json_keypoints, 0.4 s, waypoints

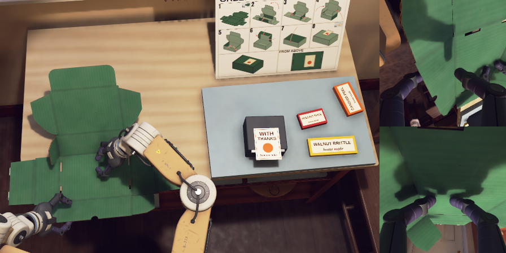R 496 -56 18, -3 60 -80, -100 -7 -1, 20, tips 0 -18 145, 0 18 146. L 343 24 38, 35 -38 -86, 92 -2 39, 40, tips 0 26 146, 0 -31 148. Base. Camera 65 -317 1389, 37 -2 -93, -3 -100 1
{"right": {"points": [500.4, -127.4, 114.1, 516.2, -54.5, 18.1, 476.5, -57.1, 17.8], "thumb": [0.0, -18.4, 145.4], "index": [0.0, 18.1, 145.8]}, "left": {"points": [301.3, 70.0, 140.2, 371.0, 23.8, 49.1, 315.8, 25.1, 25.9], "thumb": [0.0, 26.0, 146.0], "index": [0.0, -30.5, 147.7]}, "base": [0.0, 0.0, 0.000]}

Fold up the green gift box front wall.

{"right": {"points": [500.6, -126.3, 104.6, 506.1, -55.2, 7.6, 486.1, -56.5, 7.6], "thumb": [0.0, -6.9, 142.1], "index": [0.0, 2.6, 140.4]}, "left": {"points": [341.8, 71.6, 172.8, 394.2, 25.3, 72.6, 349.8, 26.2, 59.6], "thumb": [0.0, 25.3, 145.9], "index": [0.0, -20.9, 145.7]}, "base": [0.0, 0.1, 0.000]}
